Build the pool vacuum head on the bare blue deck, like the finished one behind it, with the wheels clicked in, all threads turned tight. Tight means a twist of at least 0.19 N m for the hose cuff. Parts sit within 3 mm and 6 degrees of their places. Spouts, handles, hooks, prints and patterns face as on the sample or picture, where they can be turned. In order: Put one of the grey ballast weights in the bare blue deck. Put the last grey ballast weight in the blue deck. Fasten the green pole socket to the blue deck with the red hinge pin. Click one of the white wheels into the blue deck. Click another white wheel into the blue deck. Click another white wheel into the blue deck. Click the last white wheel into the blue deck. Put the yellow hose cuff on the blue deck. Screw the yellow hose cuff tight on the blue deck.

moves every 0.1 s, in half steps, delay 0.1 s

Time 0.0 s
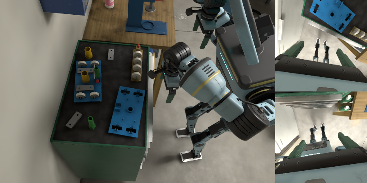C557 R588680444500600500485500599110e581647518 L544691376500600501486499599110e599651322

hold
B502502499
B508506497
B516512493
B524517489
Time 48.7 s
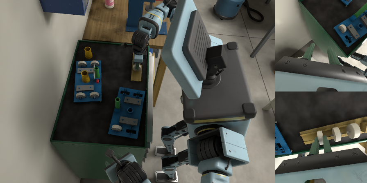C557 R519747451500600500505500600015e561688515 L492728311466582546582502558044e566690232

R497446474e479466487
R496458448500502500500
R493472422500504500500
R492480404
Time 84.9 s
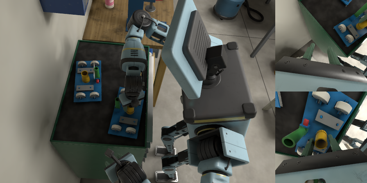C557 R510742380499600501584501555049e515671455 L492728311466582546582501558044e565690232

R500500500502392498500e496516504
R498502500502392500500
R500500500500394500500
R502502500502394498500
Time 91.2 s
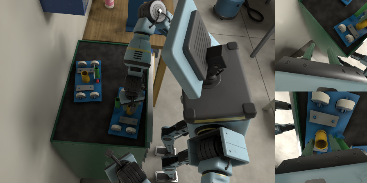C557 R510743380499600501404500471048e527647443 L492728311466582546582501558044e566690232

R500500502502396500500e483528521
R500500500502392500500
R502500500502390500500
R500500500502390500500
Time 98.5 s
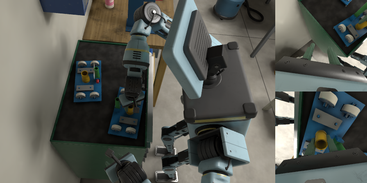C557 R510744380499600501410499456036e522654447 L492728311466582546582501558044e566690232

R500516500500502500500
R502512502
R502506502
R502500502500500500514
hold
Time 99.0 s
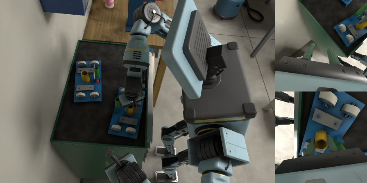C557 R510744380499600501410499456036e522653447 L492728311466582546582501558044e566690232

hold
hold
R498496498
R500472498
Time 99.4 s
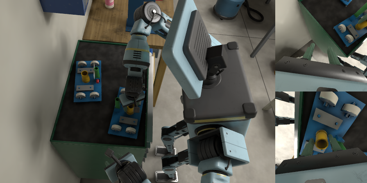C557 R510744380499600501410499456050e523653447 L492727311466582546582501558044e566690232

R500442500500502500540
R500420502
R500408500
R500404500
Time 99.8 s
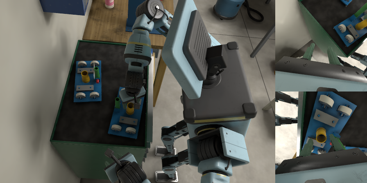C557 R510733380499600501410499457064e526649449 L492728311466582546582501558044e566690232

R500408500
R500424500
R500446500
R500472500
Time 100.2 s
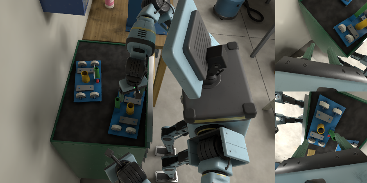C557 R510715380499600501410499457090e531643452 L492728311466582546582501558044e566690232

hold
hold
hold
hold
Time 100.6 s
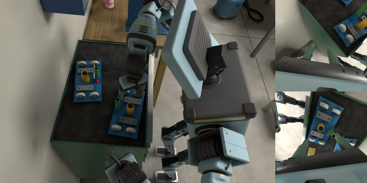C557 R510710380499600501410499457090e532642452 L492728311466582546582501558044e566690232

hold
R500502500
hold
R500502500
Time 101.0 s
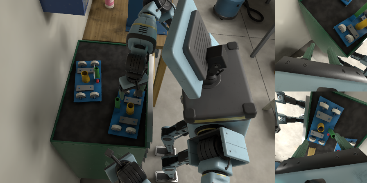C557 R510710380499600501410499457090e532642452 L492728311466582546582501558044e566690232

hold
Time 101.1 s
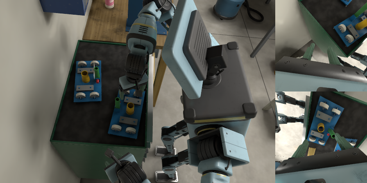C557 R510710380499600501410499457090e532642452 L492728311466582546582501558044e566690232

hold
hold
hold
hold
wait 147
done
